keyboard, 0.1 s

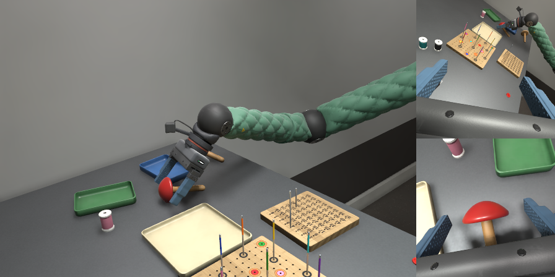R -139 462 818, -63 72 -29, -42 0 91, 110. L 333 248 285, -70 39 60, 55 -24 80, 110. Camera 496, -3 38 93, 100 8 0

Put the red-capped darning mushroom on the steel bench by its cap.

R> d3 r5 w2
